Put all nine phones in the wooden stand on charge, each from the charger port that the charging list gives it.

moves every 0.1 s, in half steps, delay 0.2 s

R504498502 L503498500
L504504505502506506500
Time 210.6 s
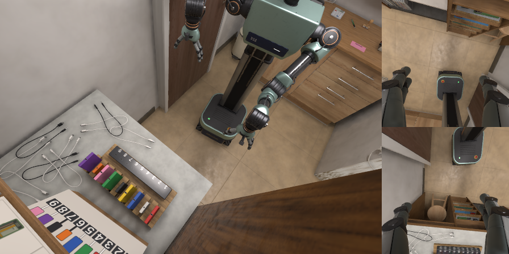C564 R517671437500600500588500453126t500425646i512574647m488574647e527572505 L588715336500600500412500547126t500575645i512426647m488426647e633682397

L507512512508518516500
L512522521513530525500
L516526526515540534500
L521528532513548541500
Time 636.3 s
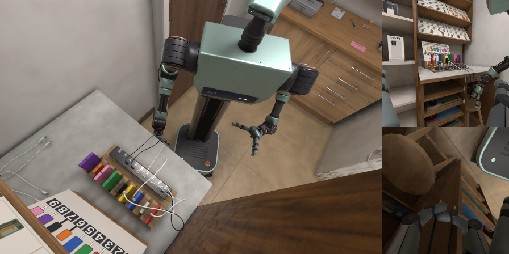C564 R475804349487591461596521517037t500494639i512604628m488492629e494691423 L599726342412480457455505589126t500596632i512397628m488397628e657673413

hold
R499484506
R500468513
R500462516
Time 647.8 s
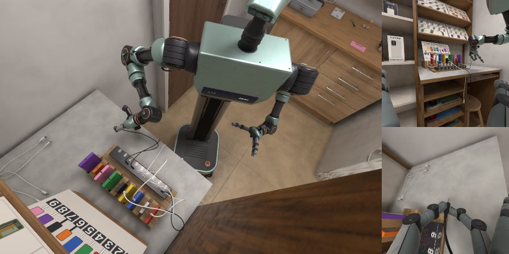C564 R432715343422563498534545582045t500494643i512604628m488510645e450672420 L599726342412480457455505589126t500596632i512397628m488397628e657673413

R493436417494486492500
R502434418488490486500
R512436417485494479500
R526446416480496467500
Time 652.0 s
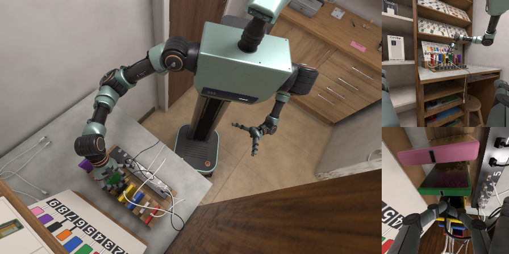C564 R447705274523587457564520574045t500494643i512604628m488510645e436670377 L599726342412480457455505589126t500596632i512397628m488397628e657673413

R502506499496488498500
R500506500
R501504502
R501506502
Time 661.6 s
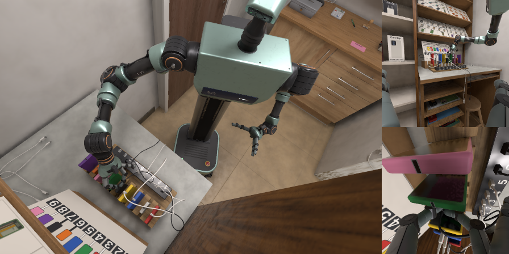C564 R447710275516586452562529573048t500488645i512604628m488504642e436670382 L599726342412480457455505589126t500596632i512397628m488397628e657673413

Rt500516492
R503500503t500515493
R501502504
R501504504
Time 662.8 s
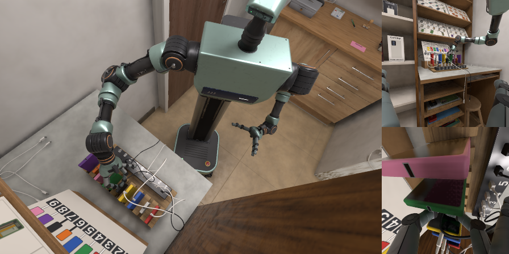C564 R447711276516586451562530572047t500490646i512604628m488506642e436671383 L599726342412480457455505589126t500596632i512397628m488397628e657673413

Rt500509495
Rt500516493
R496510498t500519492
R496504498
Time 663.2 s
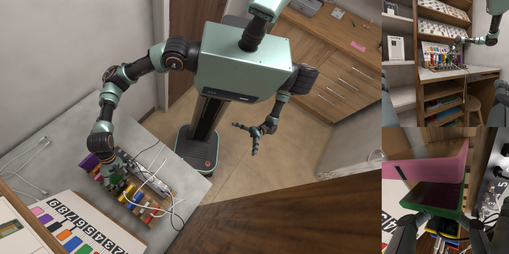C564 R448712276516586451562530573050t500485645i512604628m488501640e437671383 L599726342412480457455505589126t500596632i512397628m488397628e657673413

R497498500
hold
hold
hold
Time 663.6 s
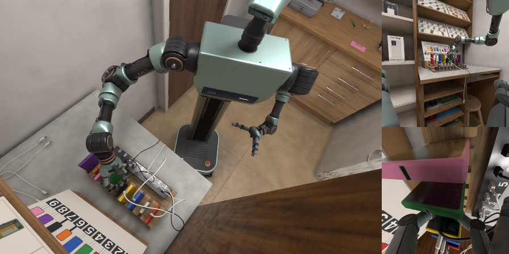C564 R447712276516586451562530573048t500488644i512604628m488504641e436671383 L599726342412480457455505589126t500596632i512397628m488397628e657673413

Rt500497500m500508503
Rt500492500m500511501
Rt500490500m500510500
Rt500493500m500510500
Rt500501501m500512503
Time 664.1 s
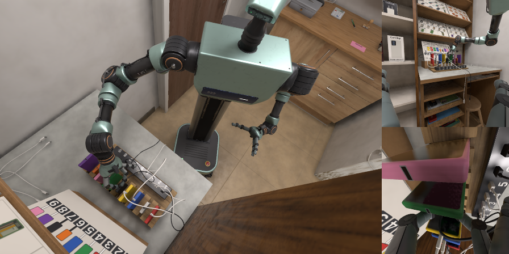C564 R447712276516586452562529573053t500486644i512604628m488509643e437671383 L599726342412480457455505589126t500596632i512397628m488397628e657673413

Rt500504501m500508504
R501498502m500508504
Rt500503500m500509504
Rm500511504
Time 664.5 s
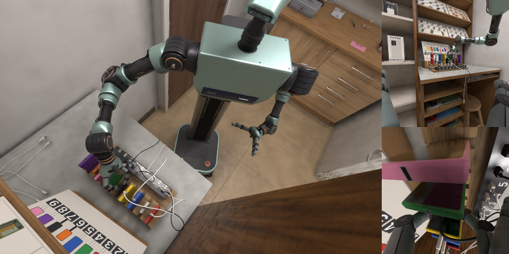C564 R447712276516586452562529573062t500482645i512604628m488518643e437671383 L599726342412480457455505589126t500596632i512397628m488397628e657673413

Rm500513504
Rm500515504
Rm500517504
Rm500519503
Rm500520503
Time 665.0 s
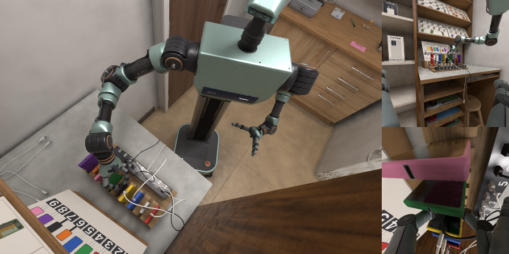C564 R447711276516586451562530573060t500485645i512604628m488520645e436670383 L599726342412480457455505589126t500596632i512397628m488397628e657673413

Rm500520503
Rm500518503
Rm500515503
Rm500512503
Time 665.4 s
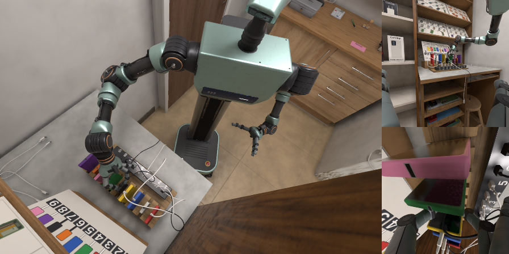C564 R447711276516586451562530573062t500485645i512604628m488525646e436670383 L599726342412480457455505589126t500596632i512397628m488397628e657673413

Rm500510503
R498502504m500507503
R493488511m500505503
R490468516m500503503
R493444519500502503500m500497500
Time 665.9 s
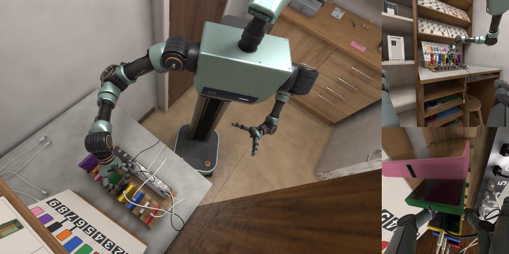C564 R447711276516586452562529573063t500485645i512604628m488526647e436670383 L599726342412480457455505589126t500596632i512397628m488397628e657673413

R492438530506510508500m500495498
R483452545519526520500m500495498
R469470557524542532500
R462484563522552536500
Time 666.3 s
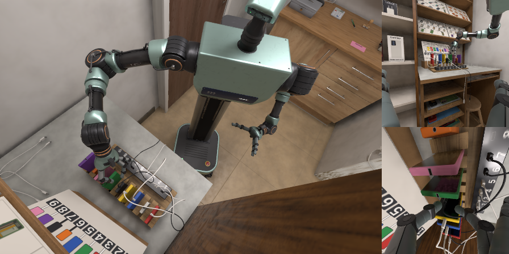C564 R444700282509588454565529570062t500485645i512604628m488525647e427652387 L599726342412480457455505589126t500596632i512397628m488397628e657673413

R459496570517554536500t500499500
R461508582512556537500
R469518591513552534500
R482528598511546529500
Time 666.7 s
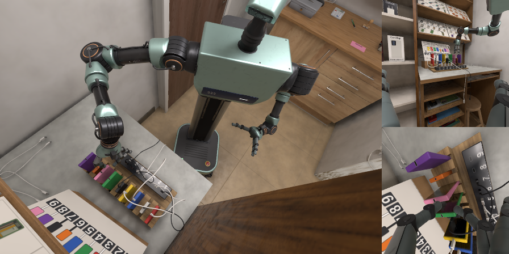C564 R436698294476592469578537551062t500485645i512604628m488523647e424645387 L599726341412480457455505589126t500596632i512397628m488397628e657673413

R491536601510538525500
R496540602512532521500
R502540597513528518500
R508542597512526514500
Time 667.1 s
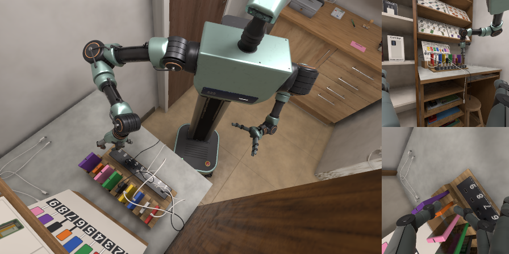C564 R431704315449585489581552527062t500484645i512604628m488523647e425646392 L599726342412480457455505589126t500596632i512397628m488397628e657673413

R511540598512522511500
R512538596510520509500
R517540598509520508500
R518540594508518506500
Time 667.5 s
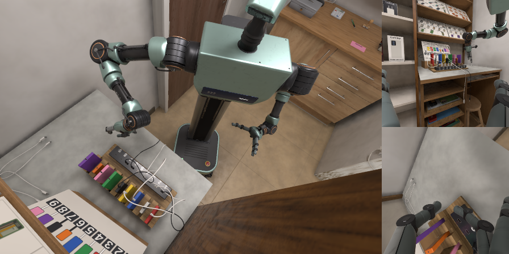C564 R433714339438578508578560516062t500484645i512604628m488523647e428651399 L599726342412480457455505589126t500596632i512397628m488397628e657673413

R521544594505518503500
R523544590504518502500
R526548588503518497500
R529552582499518496500
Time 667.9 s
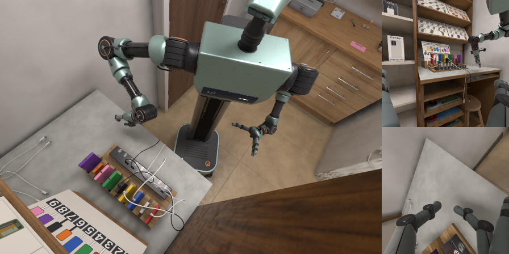C564 R437723360437575520577563508062t500484645i512604628m488523647e433653410 L599726342412480457455505589126t500596632i512397628m488397628e657673413

R532560580495520494500
R533568571491520492500
R534576560488518492500
R534584550484516493500
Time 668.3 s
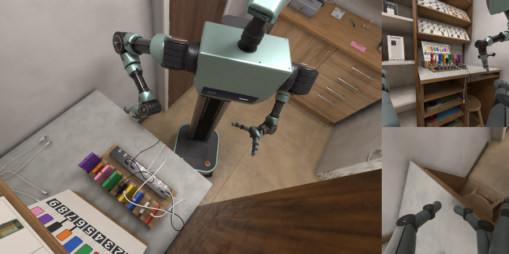C564 R443735378443578527580560495062t500484645i512604628m488523647e444657426 L599726342412480457455505589126t500596632i512397628m488397628e657673413

R530590543479512494500
R523594531475504495500
R516602523473498496500
R508602516474490500500
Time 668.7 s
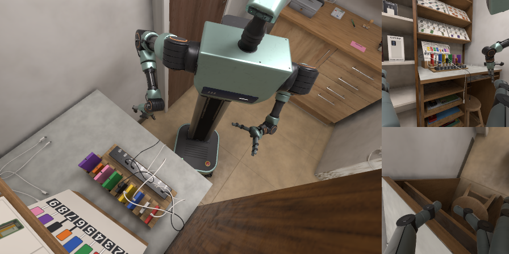C564 R450755389450583522581555479062t500484645i512604628m488523647e465663440 L599726342412480457455505589126t500596632i512397628m488397628e657673413

R506598513476480502500
R504594515477470498500
R503580513482466497500
R503562513487470497500
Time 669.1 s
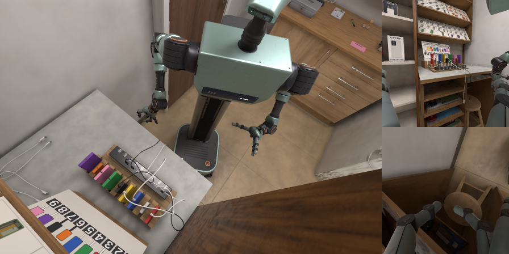C564 R452777392448586501583551478062t500484645i512604628m488523647e483668445 L599726342412480457455505589126t500596632i512397628m488397628e657673413

R503538510493480495500
R501516504497490497500
hold
hold
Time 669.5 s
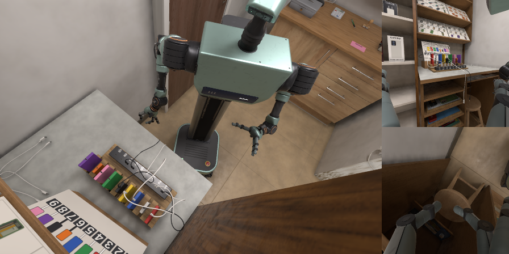C564 R453789395452586485588547490062t500484645i512604628m488523647e488671444 L599726342412480457455505589126t500596632i512397628m488397628e657673413

hold
hold
hold
R497500497
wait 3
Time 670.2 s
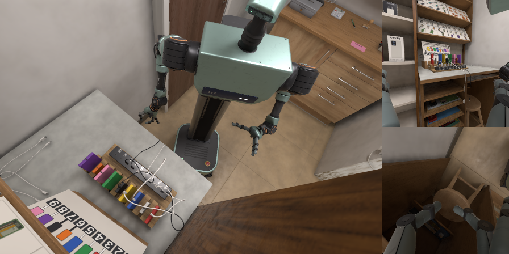C564 R452789394452586485588547490062t500484645i512604628m488523647e487671444 L599726342412480457455505589126t500596632i512397628m488397628e657673413

B501502498
B507511489
B516524477
B524536466
B528542460
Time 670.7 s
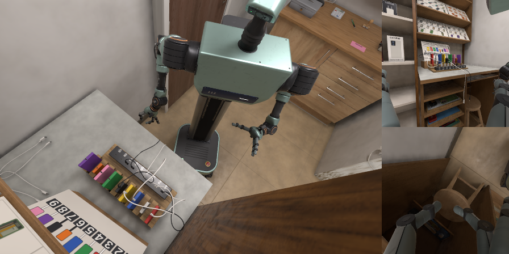C564 R453789395452586485588547490062t500484645i512604628m488523647e490671444 L599726341412480457456505589126t500596632i512397628m488397628e659673411

B529542459
B524536465
B517525475
B508511488
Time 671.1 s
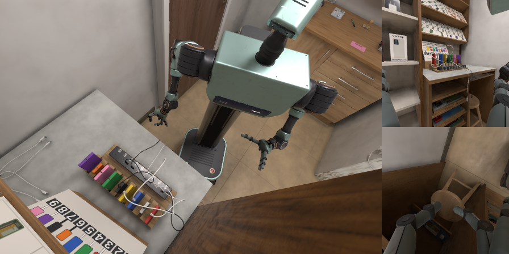C564 R468789393450586490586547481062t500484645i512604628m488523647e511671437 L608726324408480467465505594126t500596632i512397628m488397628e676674385

hold
hold
hold
hold
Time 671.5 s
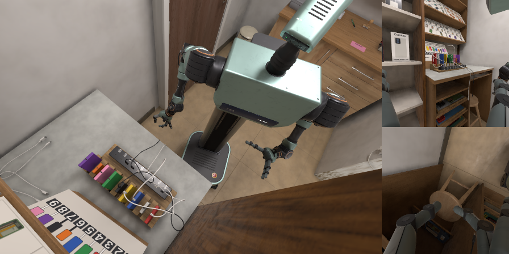C564 R476789391450586494585548476062t500484645i512604628m488523647e519671434 L612726314406480473471505596126t500596632i512397628m488397628e681673375

hold
hold
hold
hold
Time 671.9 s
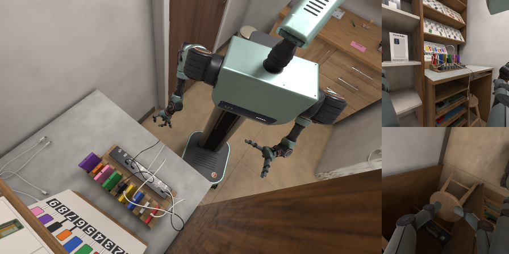C564 R476789392450586493585547476062t500484645i512604628m488523647e519671434 L611726315406480472471505596126t500596632i512397628m488397628e681673375

hold
R510492481497494500500
R522482458492488499500
R532474435487484500500
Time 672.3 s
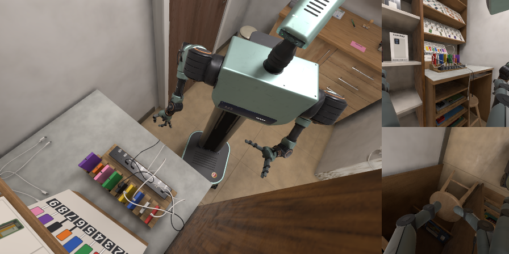C564 R476789391450586493585547476062t500484645i512604628m488523647e519671434 L611726315406480472471505596126t500596632i512397628m488397628e681673375

R537470417486484502500
R541466409482484500500
R542464410480484498500
R545456416477480498500
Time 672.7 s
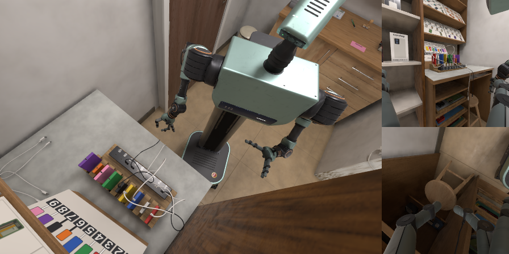C564 R482784378451585481587546481062t500484645i512604628m488523647e524671435 L611726315406480472471505596126t500596632i512397628m488397628e681673375

R549450421473478499500
R546448430473476499500
R542446434476476499500
R531456446482480500500
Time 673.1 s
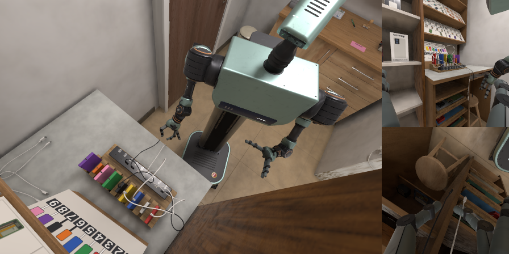C564 R492775359456580460590542486062t500484645i512604628m488523647e533670434 L611726315406480472471505596126t500596632i512397628m488397628e681673375

R518470459487488500500
R506486476492494499500
R501496492
hold
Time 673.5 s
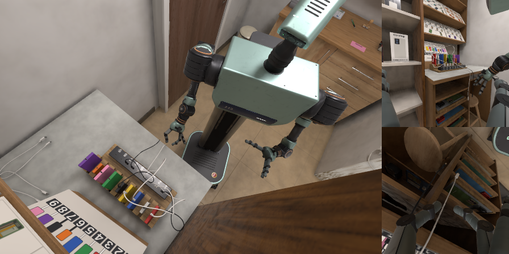C564 R500765347462574444591541493062t500484645i512604628m488523647e538667435 L612726315406480472471505596126t500596632i512397628m488397628e681673375

hold
hold
hold
hold
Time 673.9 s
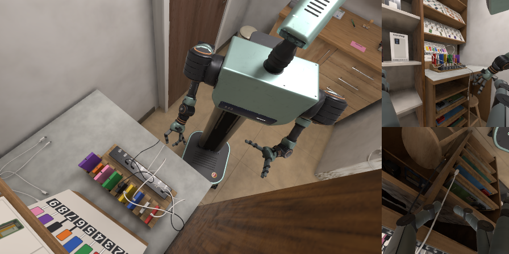C564 R500765346463573442591540493062t500484645i512604628m488523647e538667435 L611726315406480472471505596126t500596632i512397628m488397628e681673375

R500502500
hold
R500500497
hold
R496498495
R487498482502504499500
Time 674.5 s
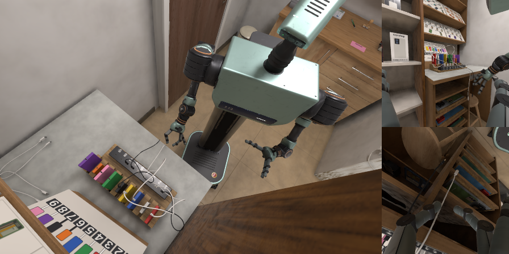C564 R500765346463573442591540493062t500484645i512604628m488523647e538668435 L611726315406480472471505596126t500596632i512397628m488397628e681673375

R480498467503508500500
R481500461501508502500
R491500464
R507500468502496499500
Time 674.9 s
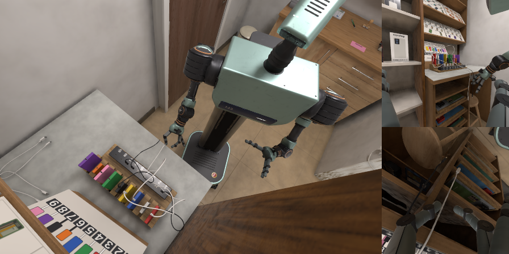C564 R498765344462573443591540491062t500484645i512604628m488523647e537670433 L612726315406480472471505596126t500596632i512397628m488397628e681673375

R524498472502488499500
R531498474500486500500
R531498474498486501500
R531500474500484500500
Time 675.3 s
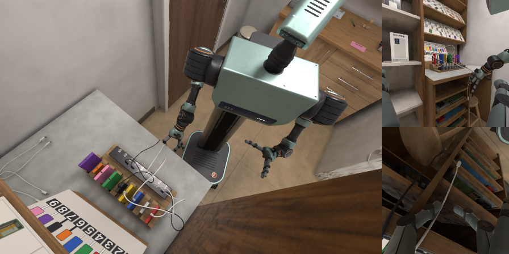C564 R499765336463574444591540493062t500484645i512604628m488523647e540674429 L611726315406480472471505596126t500596632i512397628m488397628e681673375

R529500476500484497500
R531500477499484498500
R532500476500484500500
R532500476500486500500
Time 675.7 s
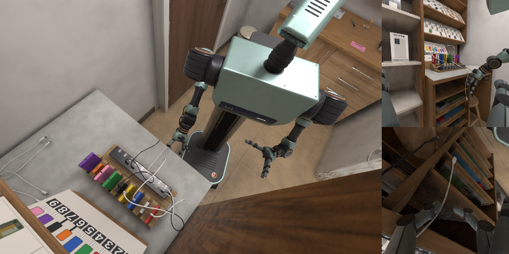C564 R506765330469574440591540503062t500484645i512604628m488523647e546675426 L612726315406480472471505596126t500596632i512397628m488397628e681673375

R530500480500484500500
R522506505502480499500
R514510530504476499500
R510510541506474498500
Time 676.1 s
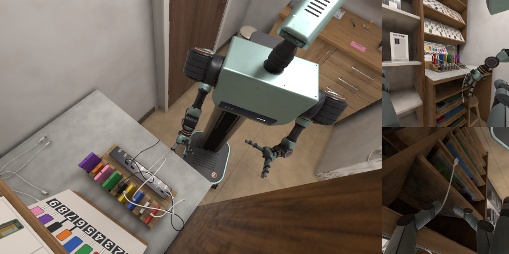C564 R513764326475573437591541511062t500484645i512604628m488523647e551676423 L612726315406480472471505596126t500596632i512397628m488397628e681673375

R509510539503476497500
R505506525502486499500
hold
hold
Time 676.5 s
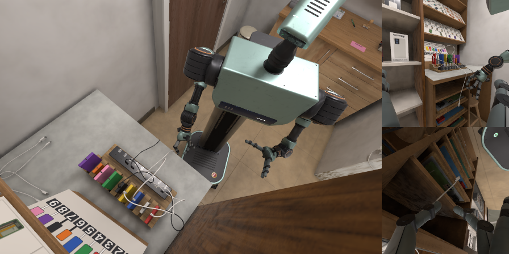C564 R517767333489575435587539530062t500484645i512604628m488523647e543673429 L611726315406480472471505596126t500596632i512397628m488397628e681673375

hold
hold
hold
hold
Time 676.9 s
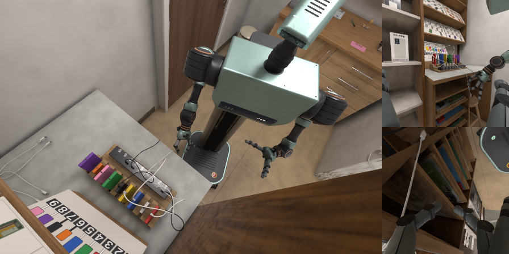C564 R517767334490576435586539532062t500484645i512604628m488523647e542673430 L612726315406480472471505596126t500596632i512397628m488397628e681673375

hold
hold
hold
hold
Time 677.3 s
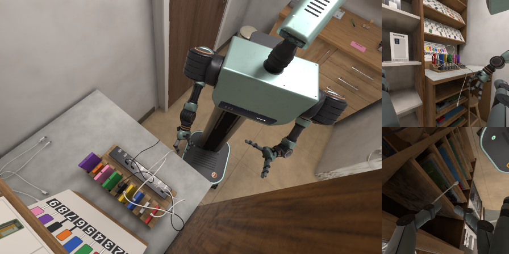C564 R517767334490576435587539532062t500484645i512604628m488523647e542673430 L611726315406480472471505596126t500596632i512397628m488397628e681673375

hold
hold
hold
hold
